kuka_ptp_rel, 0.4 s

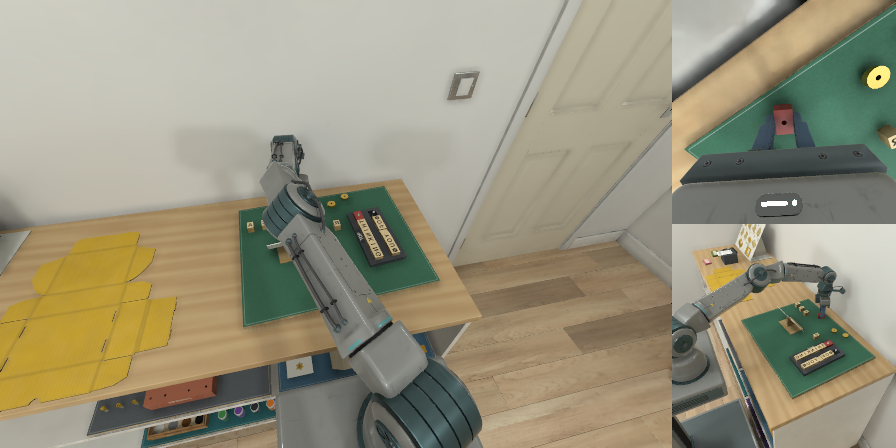R joints -25 76 -48 41 48 75 21, 760 128 39, 1 0 -100, -44 -90 0, 25. Torso joints 506. Base. Camera 2 134 718, 68 -14 -72, -20 -98 0

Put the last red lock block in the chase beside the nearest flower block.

PTP_REL {A1 -0.70, A2 -4.66, A3 -1.56, A4 5.28, A5 -0.28, A6 1.23, A7 -5.81}
GRIP(15.4)
